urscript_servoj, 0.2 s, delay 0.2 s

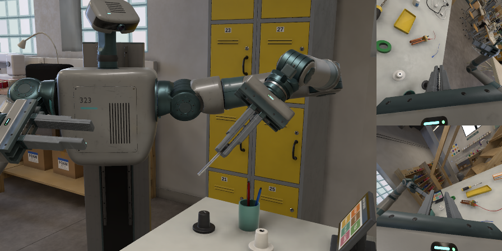R joints 43 19 -19 124 -101 60 30, 564 26 259, 27 96 -1, 75 -21 -63, 34. L joints -17 99 31 123 -52 52 27, 499 308 211, 36 -68 -64, -20 -73 65, 5. Torso joints 546. Camera 1311 191 427, -98 5 -20, 5 100 1
servoj([0.7514, 0.3368, -0.3393, 2.1727, -1.7647, 1.0538, 0.5171]) # right
rq_move(187) # right
servoj([-0.2947, 1.7259, 0.5408, 2.1524, -0.9031, 0.9057, 0.4789]) # left
rq_move(246) # left
set_torso([0.546])

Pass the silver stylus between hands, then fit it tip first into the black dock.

servoj([0.6849, 0.1899, -0.3772, 2.2724, -2.0803, 1.0874, 0.9711]) # right
servoj([-0.3586, 1.7058, 0.5223, 2.1431, -0.7580, 0.7066, 0.5884]) # left
rq_move(255) # left
